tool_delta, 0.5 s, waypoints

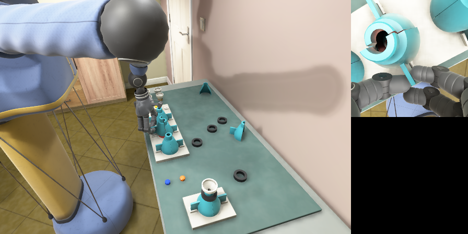R -151 599 758, 9 100 -1, -31 2 -95, 0, tips 0 -10 159, 15 11 161, -15 3 157. Base. Camera 668, -3 58 82, 100 6 0

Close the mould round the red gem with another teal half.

R501499516500499500501t500509495i500487493m500498499 B500500500
